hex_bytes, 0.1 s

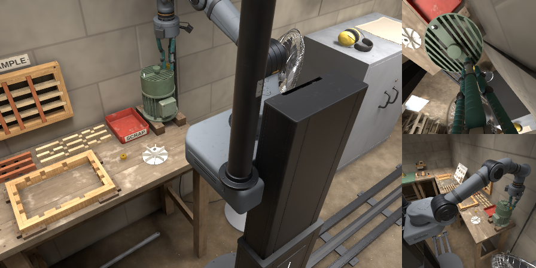R -129 657 1251, -1 100 1, -65 -1 76, 24. Base. Camera 915, 1 64 77, 100 -1 0

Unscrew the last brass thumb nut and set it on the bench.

800800800806800519D22800800800
